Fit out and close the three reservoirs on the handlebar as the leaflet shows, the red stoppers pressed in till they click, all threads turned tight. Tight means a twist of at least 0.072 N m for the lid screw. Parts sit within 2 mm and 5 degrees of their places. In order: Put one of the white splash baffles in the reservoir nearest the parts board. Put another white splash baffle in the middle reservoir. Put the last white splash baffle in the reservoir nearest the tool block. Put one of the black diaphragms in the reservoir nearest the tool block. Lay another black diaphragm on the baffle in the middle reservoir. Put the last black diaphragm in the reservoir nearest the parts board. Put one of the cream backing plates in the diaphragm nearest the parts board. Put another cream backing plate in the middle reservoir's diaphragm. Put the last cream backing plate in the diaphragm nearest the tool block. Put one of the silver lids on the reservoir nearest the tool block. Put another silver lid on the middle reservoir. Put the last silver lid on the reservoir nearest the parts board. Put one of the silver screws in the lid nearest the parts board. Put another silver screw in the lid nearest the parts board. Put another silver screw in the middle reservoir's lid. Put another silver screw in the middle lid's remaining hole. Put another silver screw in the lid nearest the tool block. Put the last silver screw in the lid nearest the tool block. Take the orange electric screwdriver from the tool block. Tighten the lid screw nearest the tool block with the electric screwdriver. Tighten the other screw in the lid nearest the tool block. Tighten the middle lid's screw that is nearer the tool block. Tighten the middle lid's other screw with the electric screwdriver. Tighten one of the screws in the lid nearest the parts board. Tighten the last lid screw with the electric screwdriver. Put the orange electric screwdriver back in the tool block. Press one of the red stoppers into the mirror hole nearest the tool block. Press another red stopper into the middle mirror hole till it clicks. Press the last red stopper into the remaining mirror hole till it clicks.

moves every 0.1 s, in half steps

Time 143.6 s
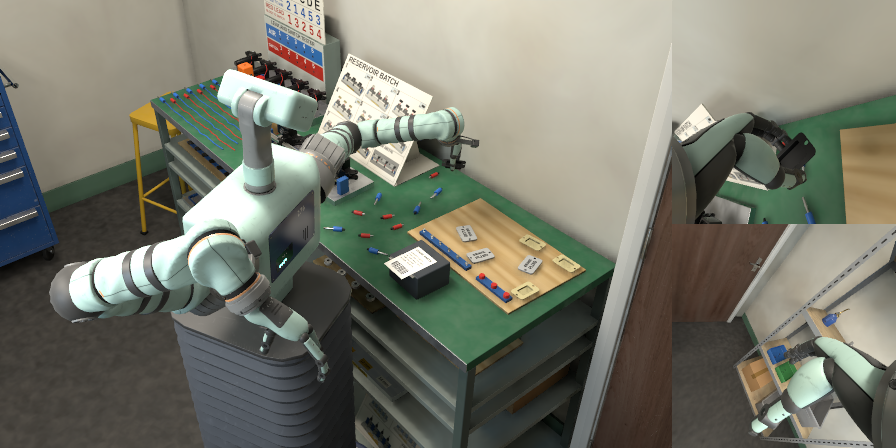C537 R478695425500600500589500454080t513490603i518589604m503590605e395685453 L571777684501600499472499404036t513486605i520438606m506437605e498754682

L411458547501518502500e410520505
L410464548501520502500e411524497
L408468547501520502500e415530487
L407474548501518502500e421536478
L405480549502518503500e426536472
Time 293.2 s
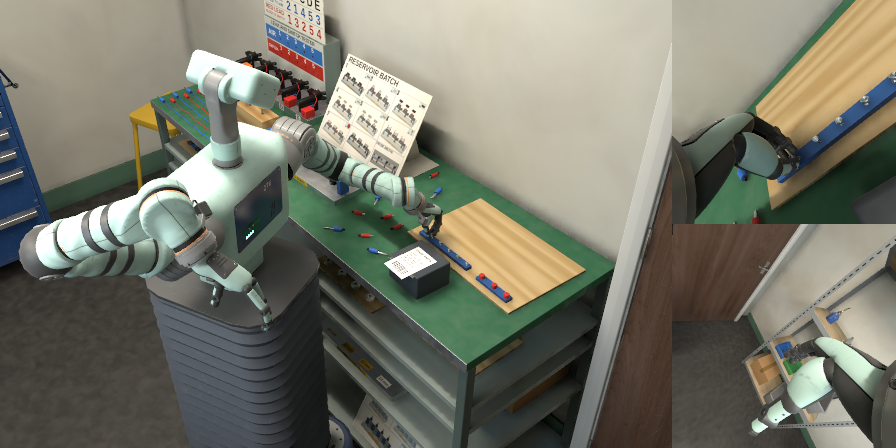C537 R456695450500600500588500453080t513490603i518589604m503590605e373685480 L554811645501600500422501437004t513470605i520454605m505454605e488780687

L500502500
L500506500
Lt500499500
Lt500501500i500499500m500499500
Lt500502500i500498500m500498500
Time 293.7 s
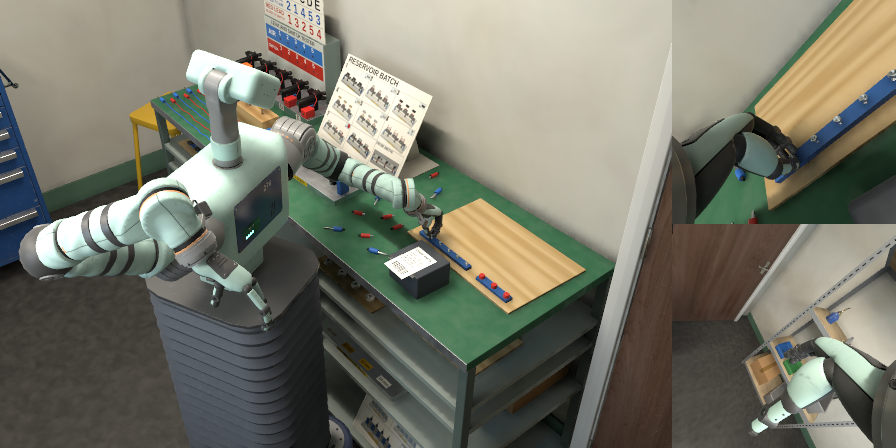C537 R456695450500600500588500453080t513490603i518589604m503590605e373685480 L554812645501600500422501437004t513470605i520454605m505453605e488780687

Lt500503500i500497500m500497500
Lt500503500i500496500m500496500
Lt500504500i500494500m500494500
hold
hold
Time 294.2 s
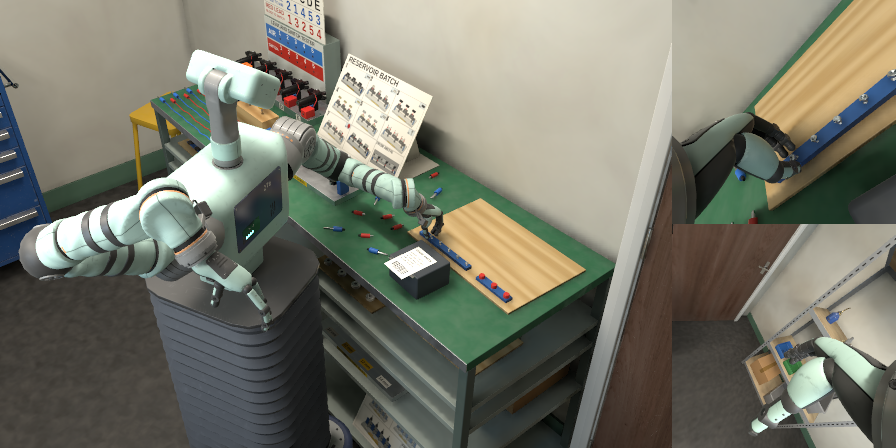C537 R456695450500600500588500453080t513490603i518589604m503590605e373685480 L554812645501600500422501437015t513475605i520447605m505447605e488780687

hold
hold
L501492502
L501484502
L498476501e506496501
L498470501
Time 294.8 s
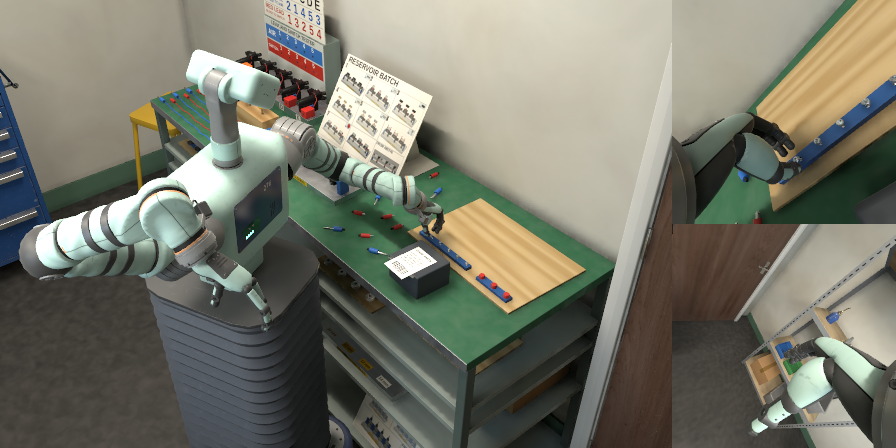C537 R456695450500600500588500453080t513490603i518589604m503590605e373685480 L555810645501600500422501437017t513476605i520446605m505446605e489780687

L500470500
L500474500
L498482501
L498490501
hold
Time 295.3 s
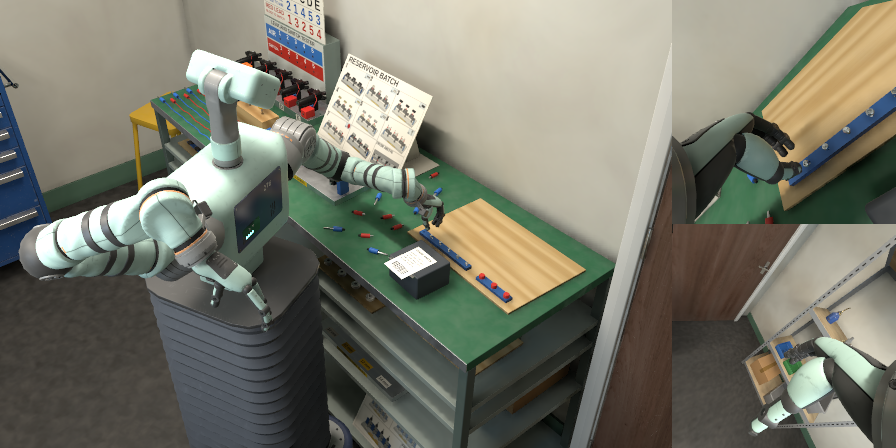C537 R456695450500600500588500453080t513490603i518589604m503590605e373685480 L555804645501600500422501437017t513476605i520446605m505446605e490780687

hold
hold
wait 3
L497516499
L497534499498502501500
L498534501
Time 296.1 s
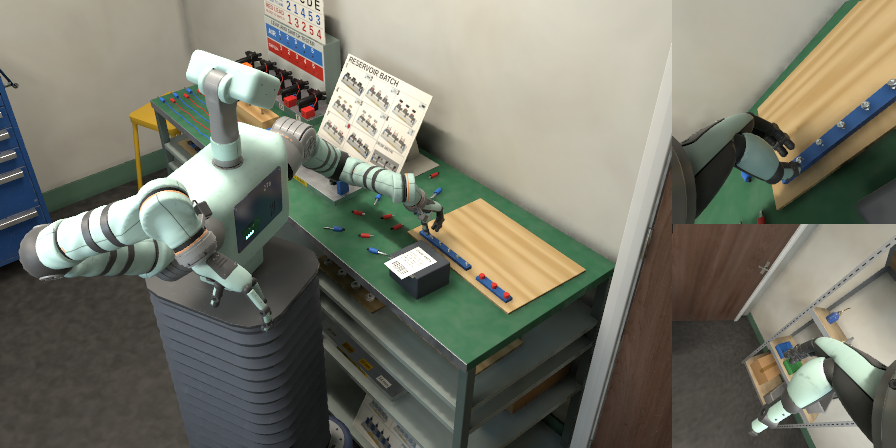C537 R456695450500600500588500453080t513490603i518589604m503590605e373685480 L554809645500600500422500438017t513476605i520446605m505446605e489780687

L499526503500500500500
L498516501
L498506501
L498500501
hold
Lt500496500i500502500m500503500
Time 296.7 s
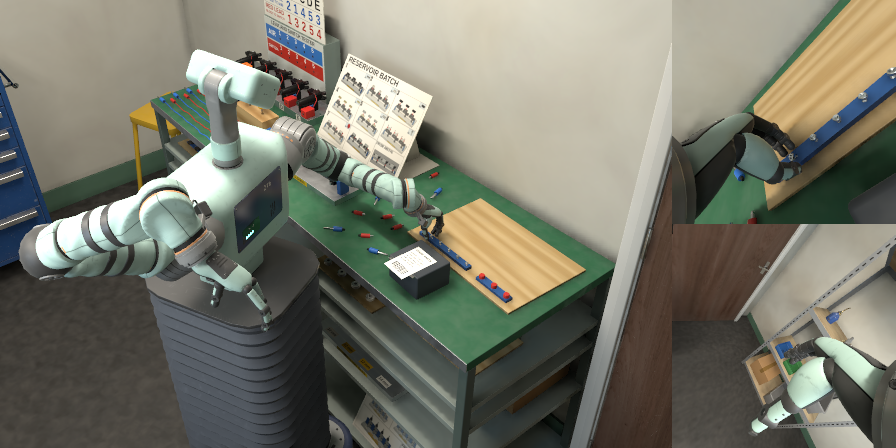C537 R456695450500600500588500453080t513490603i518589604m503590605e373685480 L554813645500600500422500438017t513476605i520446605m505446605e488780687

Lt500494500i500505500m500505500
Lt500494500m500505500
Lt500494500i500505500m500505500
Lt500495500i500505500m500505500
Lt500495500i500505500m500505500
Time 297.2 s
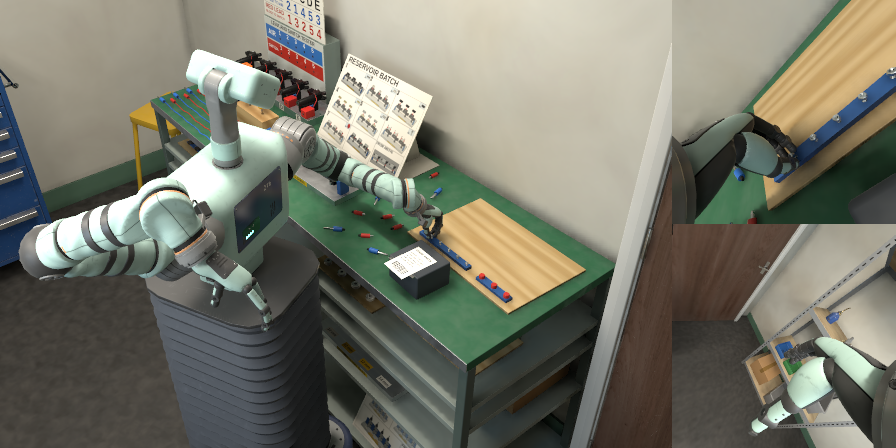C537 R456695450500600500588500453080t513490603i518589604m503590605e373685480 L554813645500600500422500438004t513469605i520452606m505453606e488780687

Lt500500499i499500500m500506500
Lt500497499i499501499m500500499
hold
L498496501
L498492501
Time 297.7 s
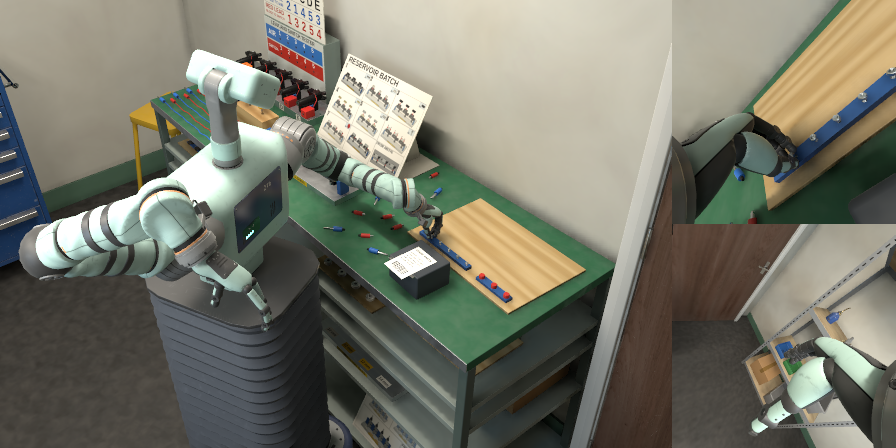C537 R456695450500600500588500453080t513490603i518589604m503590605e373685480 L554813645500600500422500438003t512468605i520452605m505454605e488780687

L500490500
L500488500
hold
L498496501
hold
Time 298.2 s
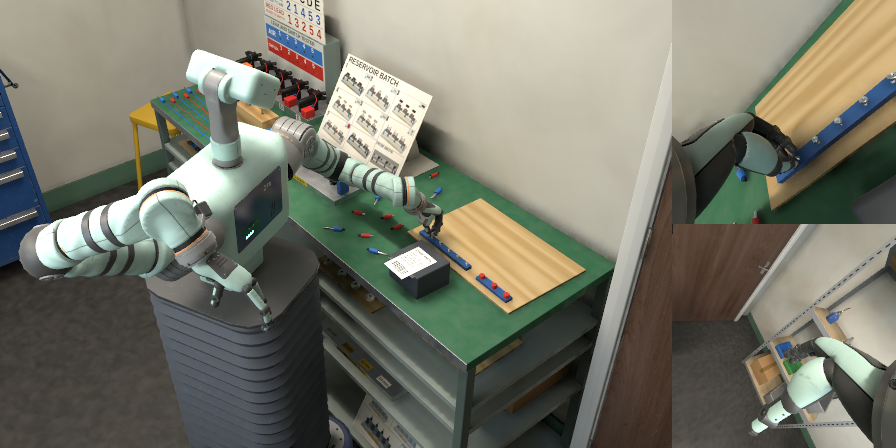C537 R456695450500600500588500453080t513490603i518589604m503590605e373685480 L554811645500600500422500438002t512468605i520452605m505453605e488780687

hold
hold
hold
hold
L499476503e506494501
L497454507e508494502
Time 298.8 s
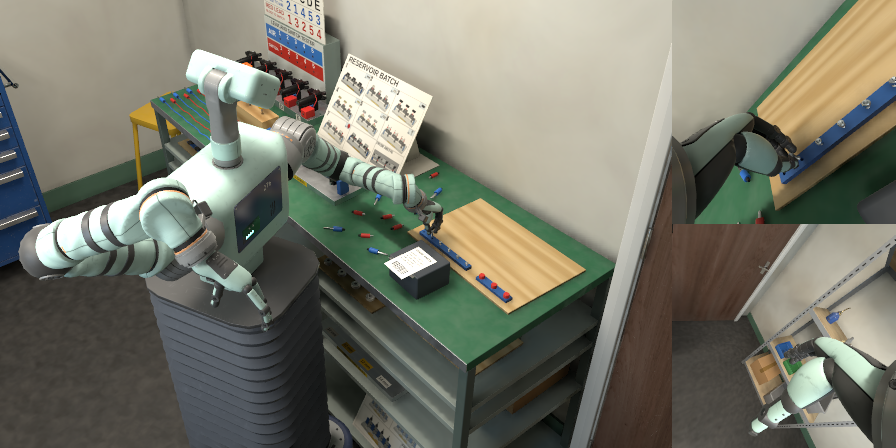C537 R456695450500600500588500453080t513490603i518589604m503590605e373685480 L554808645500600500422500438002t512468605i520452605m505453605e489780687

L493434522501500502500e505490507
L488422540e498482518
L482422558e486464539
L476432575501500502500e474436561
L472440582502500503500
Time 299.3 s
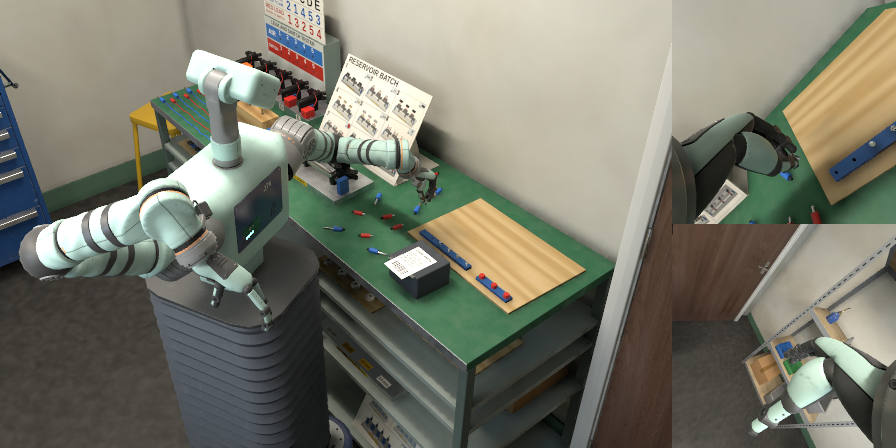C537 R456695450500600500588500453080t513490603i518589604m503590605e373685480 L550789660499600500422500438002t512468605i520452605m505453605e486771696

L469444586
L465452587
L461458588504498502500e430498514
L457462590
L455468589
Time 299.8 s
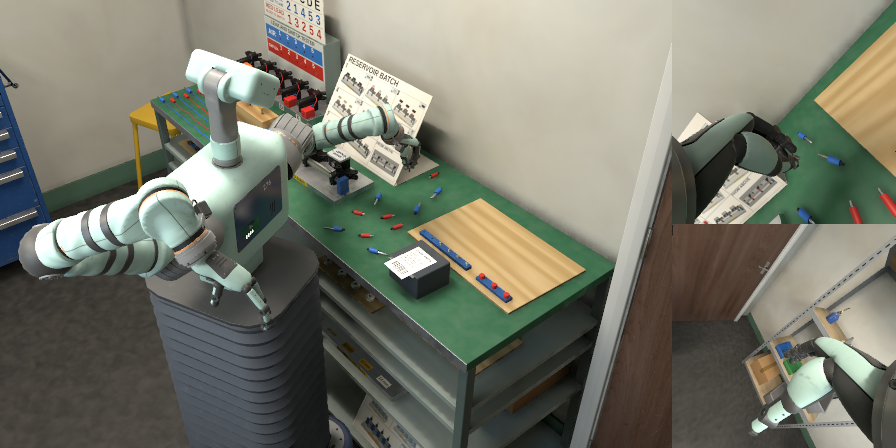C537 R456695450500600500588500453080t513490603i518589604m503590605e373685480 L539777683498600501422499438002t512468605i520452605m505453605e467767703

L448476587e428516491
L442480586504500502500e431522484
L436488583e433524476
L431494579502498503500e434524470
L424500574e437526465
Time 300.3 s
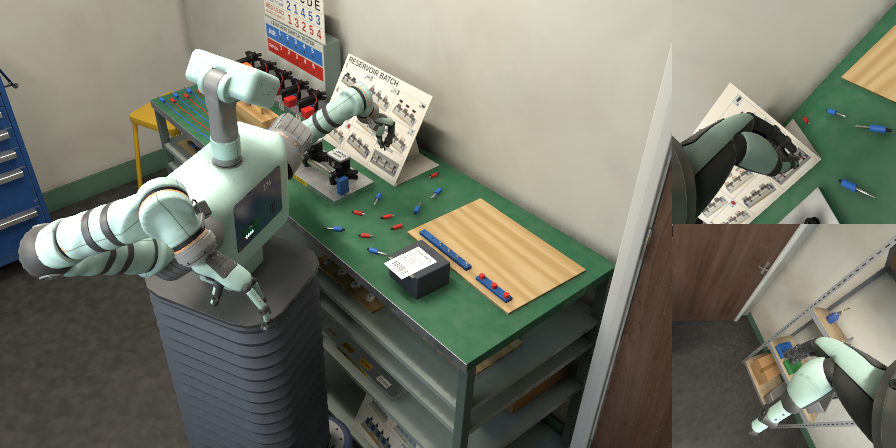C537 R456695450500600500588500453080t513490603i518589604m503590605e373685480 L524774704497600502422499438002t512468605i520452605m505453605e448773698

L422506570e441528460
L420512564504498502500e447528454
L418516561e452526451
L416520558502500503500e457526452
L416524555e463524453
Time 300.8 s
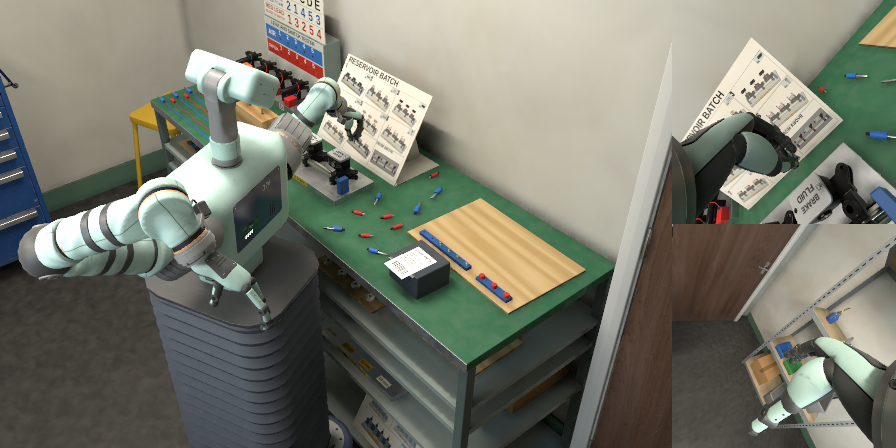C537 R456695450500600500588500453080t513490603i518589604m503590605e373685480 L502777721496600504422499437002t512468605i520452605m505453605e434781685

L420530550502498503500e470522453
L429532541e479522456
L449530528e491520465
L471526515
L488514508
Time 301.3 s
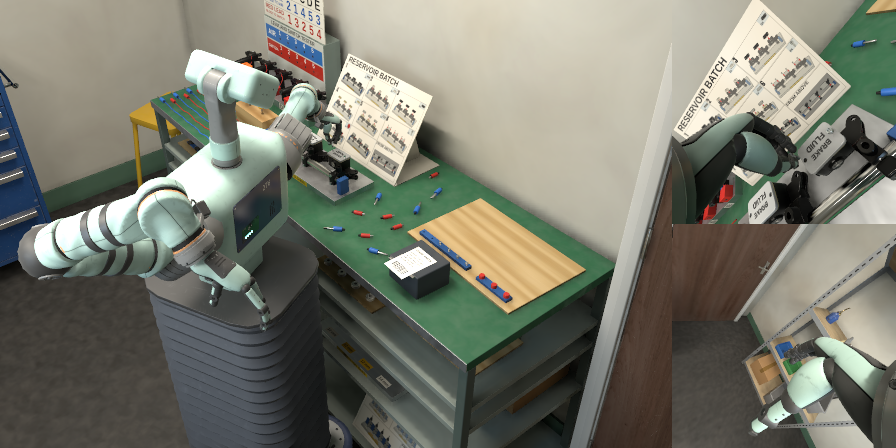C537 R456695450500600500588500453080t513490603i518589604m503590605e373685480 L485786731495600504423499437002t512468605i520452605m505453605e429786675

L499504503501500502500
hold
hold
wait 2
L503498498
hold
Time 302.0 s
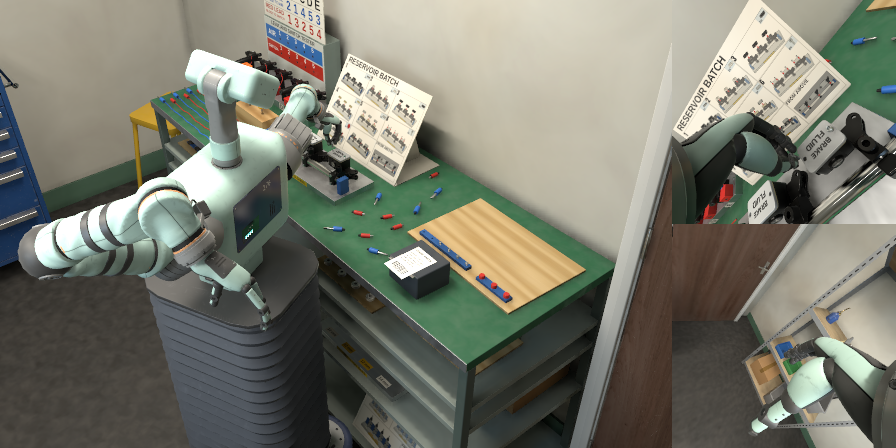C537 R456695450500600500588500453080t513490603i518589604m503590605e373685480 L485786731494600505422499437002t512468605i520452605m505453605e430787674

hold
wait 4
L503502501
L504506499501500502500
L503506501
L501504502
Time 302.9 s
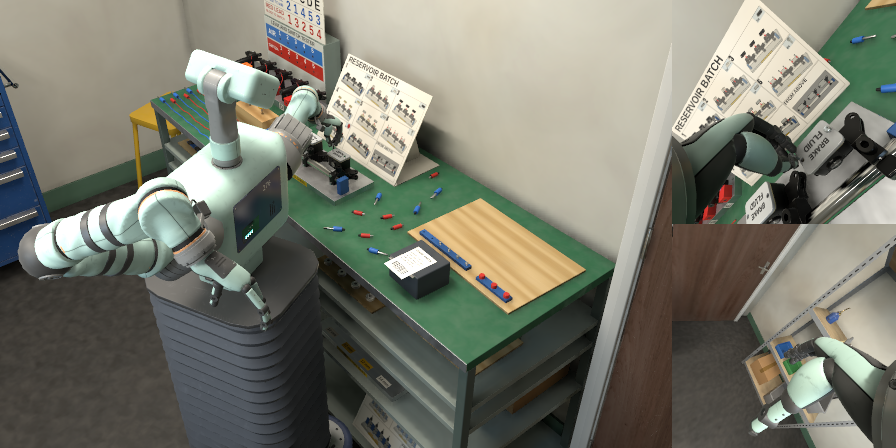C537 R456695450500600500588500453080t513490603i518589604m503590605e373685480 L486788731494600505422498437002t512468605i520452605m505453605e430787674

L500504500
L502504499
L502504499
L500504500
hold
